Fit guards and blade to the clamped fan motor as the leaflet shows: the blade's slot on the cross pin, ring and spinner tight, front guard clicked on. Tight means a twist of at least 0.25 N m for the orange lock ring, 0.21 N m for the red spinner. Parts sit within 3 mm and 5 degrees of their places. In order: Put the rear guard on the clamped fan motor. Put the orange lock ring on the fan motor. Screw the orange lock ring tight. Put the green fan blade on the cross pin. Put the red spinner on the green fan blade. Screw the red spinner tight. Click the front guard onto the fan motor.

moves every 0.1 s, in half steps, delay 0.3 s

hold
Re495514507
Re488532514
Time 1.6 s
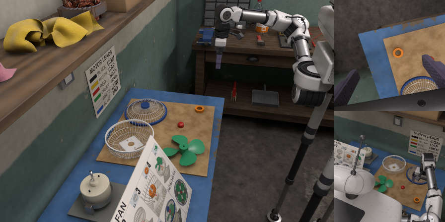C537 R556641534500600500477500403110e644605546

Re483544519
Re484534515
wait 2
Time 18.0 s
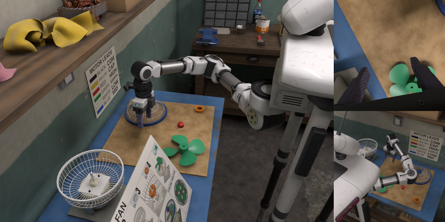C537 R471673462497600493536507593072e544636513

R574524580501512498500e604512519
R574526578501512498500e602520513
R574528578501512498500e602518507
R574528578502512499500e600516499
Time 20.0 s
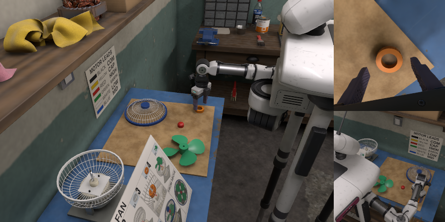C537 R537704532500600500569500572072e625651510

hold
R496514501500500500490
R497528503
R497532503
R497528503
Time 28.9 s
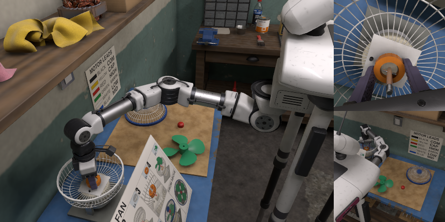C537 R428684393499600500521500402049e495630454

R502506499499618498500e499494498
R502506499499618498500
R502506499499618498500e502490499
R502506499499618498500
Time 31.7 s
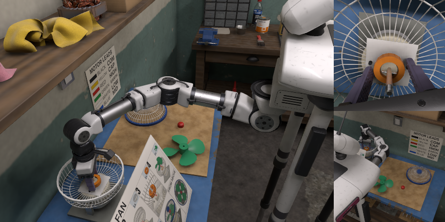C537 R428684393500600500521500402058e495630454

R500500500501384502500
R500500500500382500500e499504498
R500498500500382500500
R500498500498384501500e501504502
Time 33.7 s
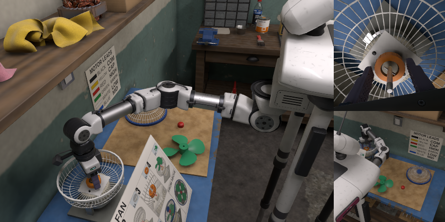C537 R428683393500600500441500581058e495634454

R500500500500500500490
R500500500500500500490
R500500500500500500490
hold
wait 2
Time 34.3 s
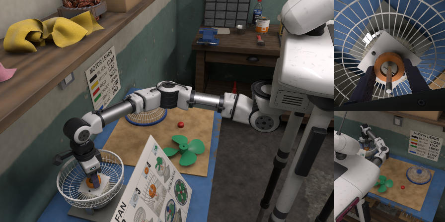C537 R428683393500600500441500581048e495635454

hold
R500500500500548500500e500492500
R500500500502594499500
R500500500502614499500
R500500500502616499500e502496501
R500500500502618499500
R500500500501616498500e501490498
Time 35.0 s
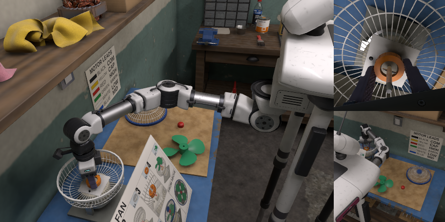C537 R428684393500600500480500598048e495634454

R500500500501616498500
R500500500501616498500
R500500500501618498500e499494496
R500500500501618498500
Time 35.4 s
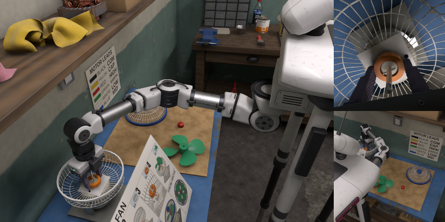C537 R428684393500600499559501581048e495633454

R502500499503616497500e500490494
R502500499501616498500
R502500499501616496500e498494492
R502500499499618496500
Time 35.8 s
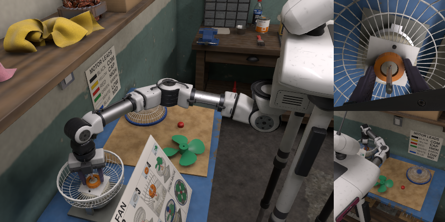C537 R428684393499600499599501510048e495632455

R502500499499618496500e499494496
R502500499499616496500
R502500499499616498500e502492499
R502500499499616498500
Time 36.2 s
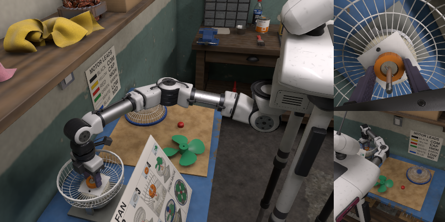C537 R427684393499600500574501433048e495631454

R502500499499616498500e502492499
R502500499499618498500
R502500499499618498500e502492501
R502500499499616498500
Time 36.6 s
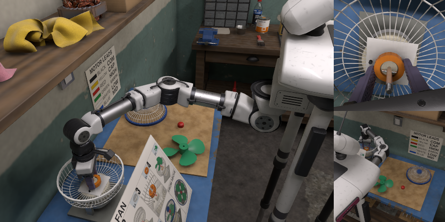C537 R427684393500600501500501400048e495630454

R502500499500616500500e502488501
R502500499500616500500
R502500499499616498500e502490499
R502500499499616498500
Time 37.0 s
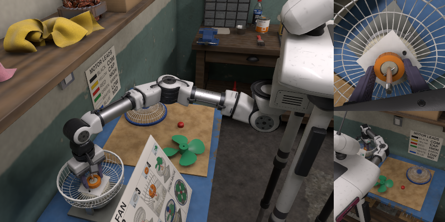C537 R427684393500600500426500433048e495628454

R502500499501618498500e501488496
R502500499501610498510
R502500499499570498500
R502500499499528498500
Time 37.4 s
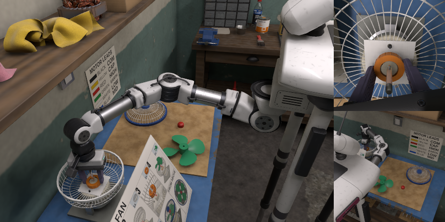C537 R427684393500600500401500510048e496626454

hold
R500500500500492500500
R500500500500452500500
R500500500500410500500e497506497
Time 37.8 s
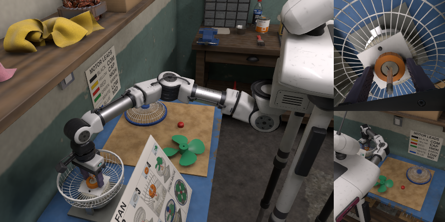C537 R428684393500600500414500550058e496625454

R500500500500388500500
R500500500498384501500e498506501
R500500500498384501500
R498500501498384501500
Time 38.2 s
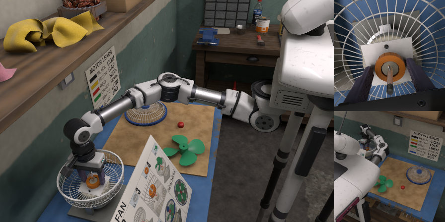C537 R428684393500600500401500510058e496626454

R500500500500384500500e500508500
R500500500500384500500
R500500500499384502500e498502501
R500500500498384501500
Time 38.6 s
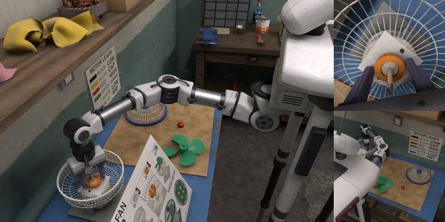C537 R428684393500600500426500433058e495628454

R500500500500384500500
R500500500500382500500e500508500
R498500501498382501500
R500500500498384501500e501504502
